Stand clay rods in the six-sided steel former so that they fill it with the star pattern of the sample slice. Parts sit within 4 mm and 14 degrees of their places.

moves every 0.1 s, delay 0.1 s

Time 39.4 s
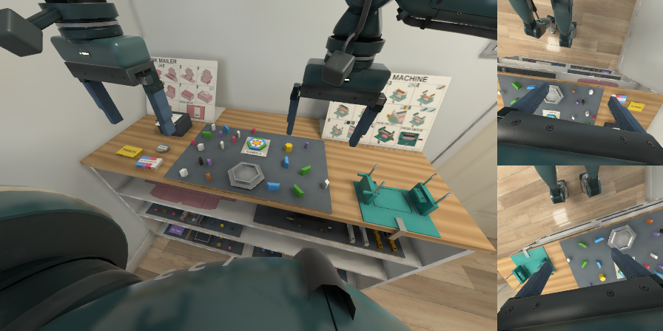C545 R536549321499600500405499533110e595506276 L451541318500600500405500532110e388497281

hold
B501502501
B505507502
B510513504
B515520505
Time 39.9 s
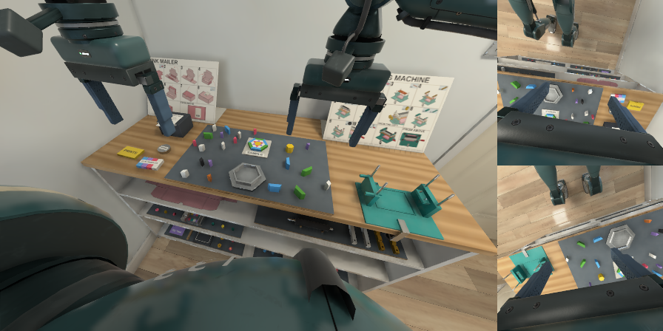C545 R536549322499600501405499533110e595506276 L451541318499600500405499532110e387497281

B519525507
B522530508
B524532509
B525533510
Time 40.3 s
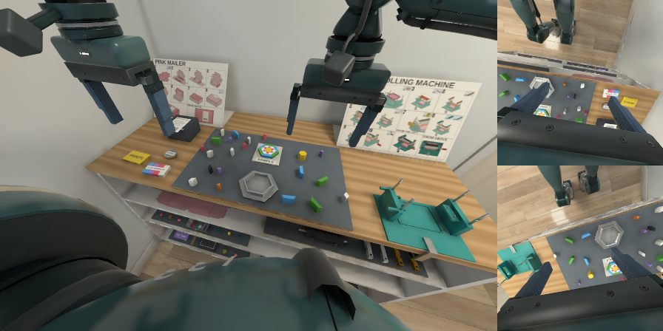C545 R536549321499600500405499533110e595506276 L451541318499600500405500532110e388497281

B525533510
B523532509
B521529508
B518525507
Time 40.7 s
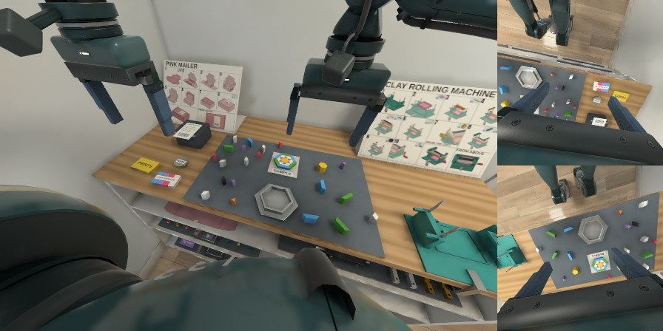C545 R536549321499600500405499533110e595506276 L451541318500600500405500532110e388497281

B515519505
B511514504
B505507502
hold
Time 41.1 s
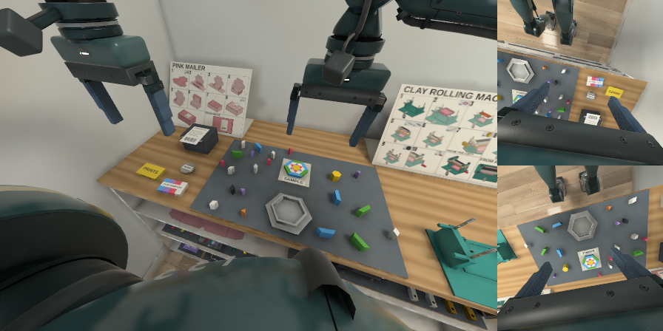C545 R536549321499600500405499533110e595506275 L452541318500600500405500532110e388497280

hold
hold
hold
hold
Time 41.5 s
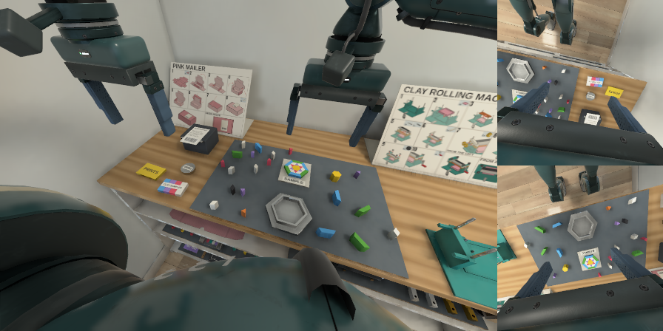C545 R536549321499600500405499533110e595506276 L451541318500600500405500532110e388497281

hold
hold
R500502500 L500502500
R500509500e500509500 L500509500e500509500
R500518500e500518500 L500518500e500518500
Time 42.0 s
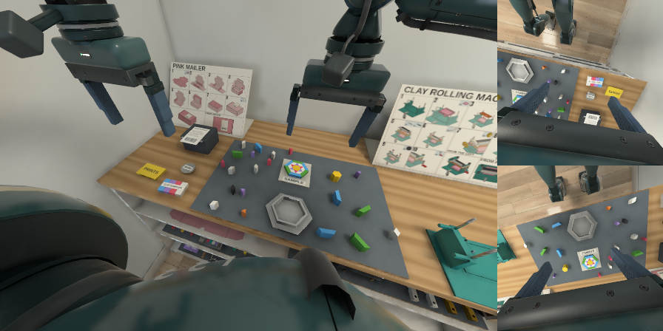C545 R536549321499600501405499533110e595506276 L452542318500600500405500532110e387498281

R500523500e500522500 L500523500e500522500
R500524500e500523500 L500524500e499523501
R500522500e500521500 L500522500e500521500
R500517500e499519500 L500517500e501519499
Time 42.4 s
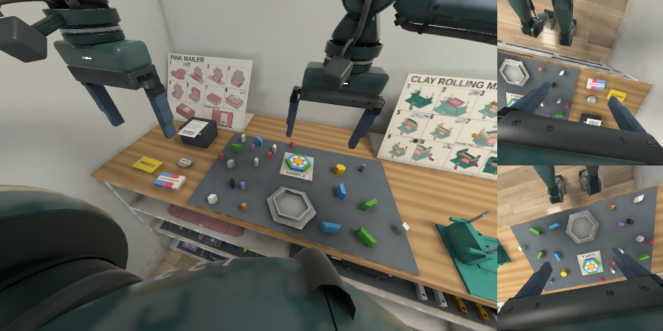C545 R536550321499600500405499533110e595506276 L452542318500600500405500532110e387498281

R500508500e499512500 L500508500e501512499
hold
hold
hold
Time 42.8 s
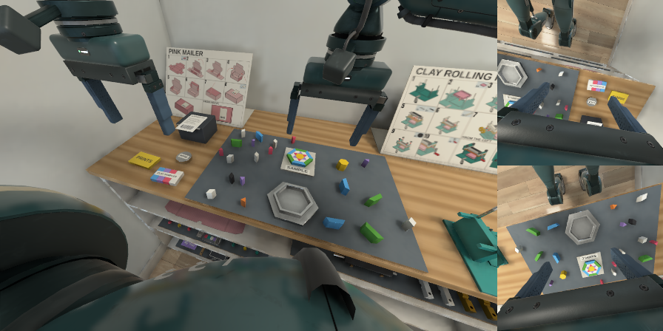C545 R536549321499600500405499533110e595506276 L451541318500600500405500532110e388497281

hold
hold
hold
L498500502500499499500
L495500504500497497500
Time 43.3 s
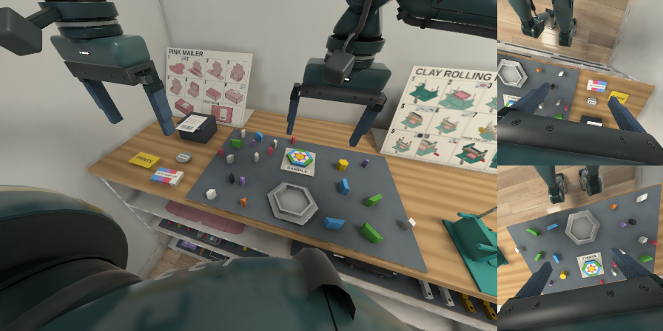C545 R536549321499600500405499533110e595506276 L451541318500600500405500532110e387498281

L493500507500494496500e492509497
L491501509500493495500e492510495
L489501511500491493500e489515494
L486503513500490492500e487520495
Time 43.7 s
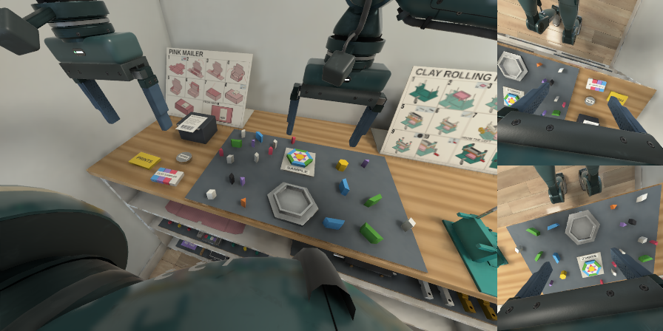C545 R536549321499600500405499533110e595506276 L448541322507600500403507523110e383503279

L485505515499489491500e486524496
L485508516498488489500e487528498
L485511518498488489500e487532499
L487514519497488489500e490535504
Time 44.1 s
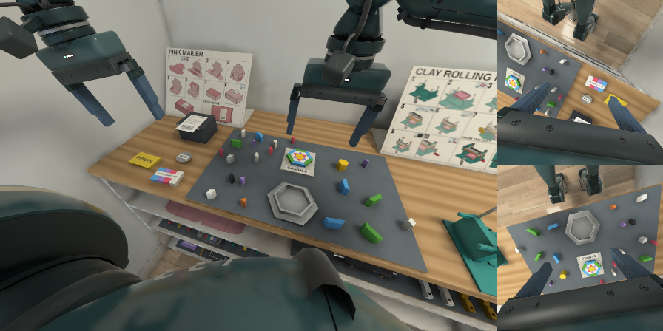C545 R536549321499600500405499533110e595506276 L441544328523597501403523505110e377516278

L490518519496489488500e493536506
L494522521495490488500e495540509
L501525521494492489500e499538515
L508528522492493490500e505537520
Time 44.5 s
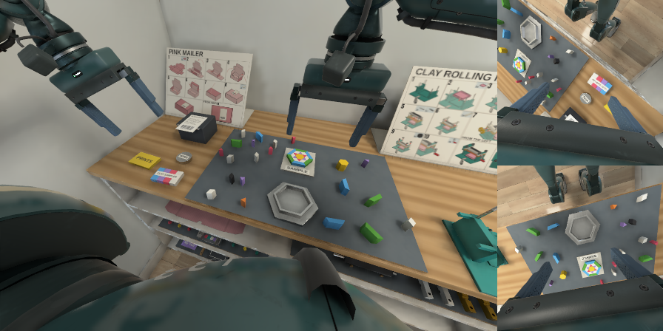C545 R536549321499600500405499533110e595506276 L438553337540591499409540488110e375533283

L515529522492495492500e509537525
L523529521492497493500e514533528
L531527521493499495500e519528531
L537526519493501498500e524524534
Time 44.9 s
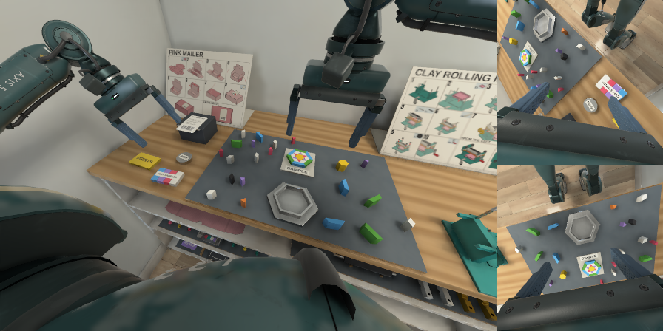C545 R536549321499600500406499533110e595506276 L446565347552585491416549476110e382548295

L543524517494503500500e529517537
L546520515495504503500e532508537
L546517513497505505500e534503535
L546514511499505507500e535496533
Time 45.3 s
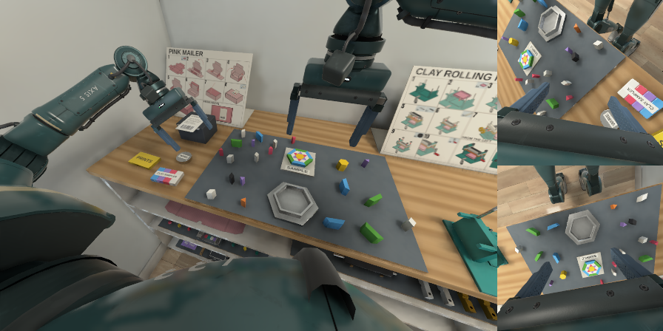C545 R536549321499600500405499533110e595506276 L465575354549585480414545477110e396553312

L543511509501505509500e536492530
L540507509503505511500e536487527
L536505508504504512500e536482524
L531502508506503512500e534479520
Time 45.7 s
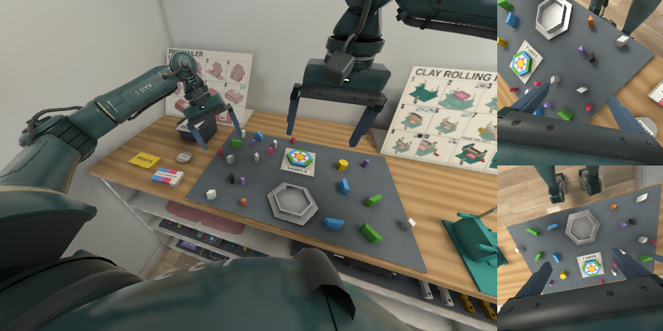C545 R536549321499600500405499533110e595506276 L484579359534591478406531484110e413547324

L526500508507503512500e530477515
L521498508507503512500e529478513
Re500499500 L517497509508502511500e526479509
L514496509508501510500e523479506
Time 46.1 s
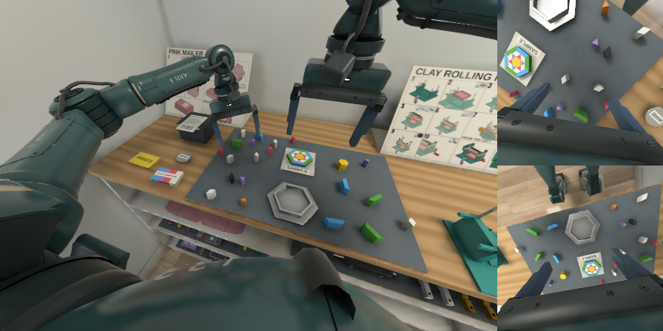C545 R536549321499600500405499533110e595506276 L495579362515598487401514491110e426537330

L510495508507501508500e519482504
L508495507506500507500e515485502
L505495505505500505500
L503497504504500504500
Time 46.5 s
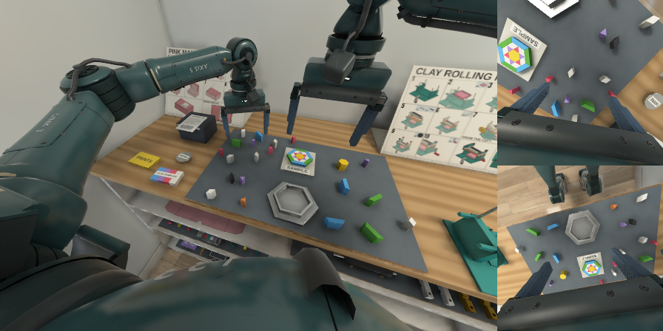C545 R536549321499600500405499533110e595506276 L499577366503600497400503492110e433531331

L502498503
L501499501501500501500
hold
hold
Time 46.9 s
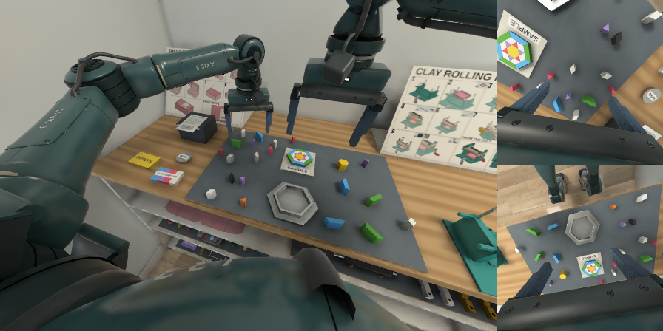C545 R536549321499600500405499533110e595506276 L500576367500600500400500493110e434530331

hold
R504503503500501500460 L502503504500498500460
R510508506500503500460 L504506510500496500460
R518515511500505500460 L508511519501492500460
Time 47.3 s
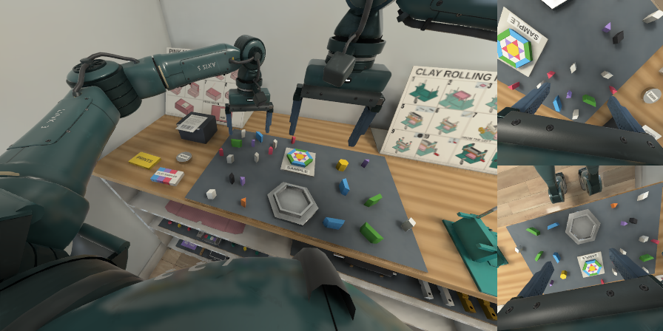C545 R538550323499600500406499535095e596507276 L501577369500600500401500490099e436530332

R525521515500507500460 L512516527501488500460
R531526518500509500460 L515520533502486500460
R534528520500510500462 L515520535502485500460
R535528521500510500500 L515519534502485500460
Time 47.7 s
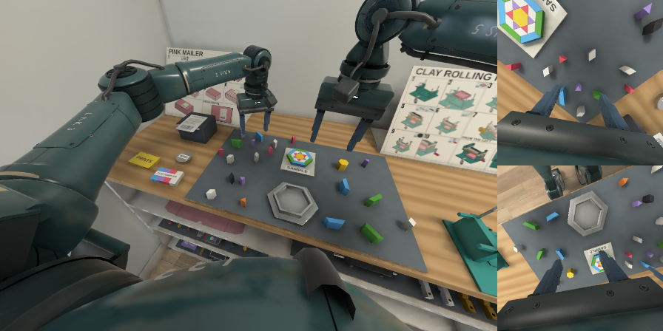C545 R551561330499600500412499547059e602514275 L507585382499600502405500469063e450534333

R535528520500510500500 L513517530502487500461
R535528520500510500500 L509513522502491500500
R534528521501510500500 L506507514502494500500
R535528520501510499500 L503503507
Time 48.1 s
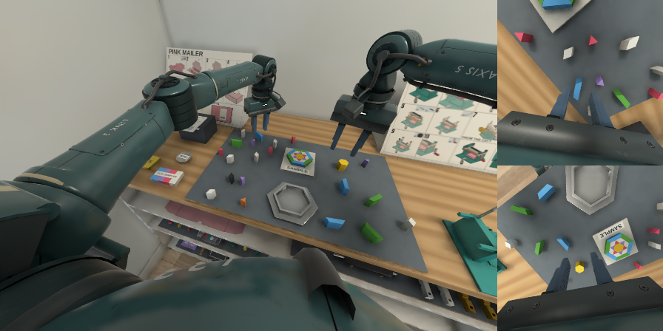C545 R566574340499600500420499560039e605521275 L511591392499600503410501455027e465537331

R534528520500510500500e501513503 L501501502
R532526519500509500500
R527523516500508499500
R520517512501506499500
